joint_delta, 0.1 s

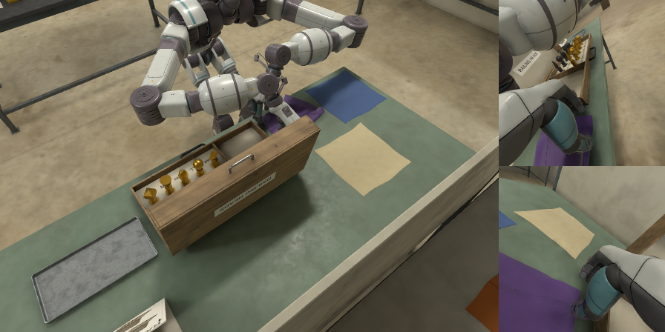R joints 120 50 -84 118 54 -76 65, 745 -121 35, 1 0 -100, 99 12 1, 56, tips 21 19 153, 30 96 155, 6 96 155. L joints 117 31 -81 127 65 -68 33, 562 -124 43, 4 2 -100, -44 90 0, 56, tips 21 -20 154, 30 -96 155, 6 -96 154. Torso joints 277. Base. Camera 1421 -769 1056, -51 33 -79, 58 81 -4

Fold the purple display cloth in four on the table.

R511500496500508499500500t500500500i500500500m500500500 L526502510501528486515499t500500500i500500500m500500500 T501 B500500500
